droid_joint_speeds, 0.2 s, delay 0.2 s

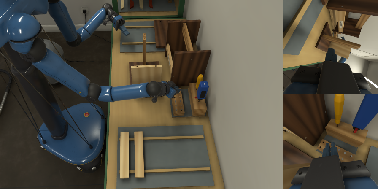R joints 4 30 76 32 -65 -45, 749 -151 129, 64 44 -63, 60 -80 5, 6. L joints 47 2 106 73 -104 15, 458 319 144, 59 -73 -35, 22 -27 94, 0. Torso joints 715. Base. Camera 527 -1026 1278, 1 59 -80, 100 -2 0

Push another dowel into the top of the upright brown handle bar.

[-0.10, 0.08, 0.61, -0.18, -0.47, -0.09, 1.00, 0.00, 0.00, -0.01, 0.00, 0.00, 0.00, 1.00, 0.000, 0.000, 0.000, 0.00]
